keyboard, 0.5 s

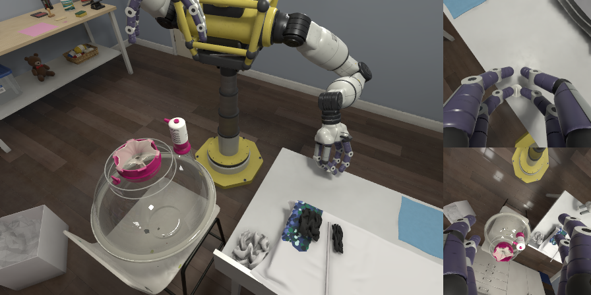R -185 325 825, 0 100 0, 100 0 2, 202, tips 29 -117 235, 29 116 235, -29 116 235, -29 -116 235. L 540 966 739, 18 87 -45, -93 0 -36, 15, tips 29 20 234, 29 -21 234, -29 -21 234, -29 21 234. Camera 1655, -2 74 68, 100 2 0

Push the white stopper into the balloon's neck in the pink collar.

L> x15 thumb 0 -9 0 index 0 8 0 middle 0 8 0 ring 0 -6 0
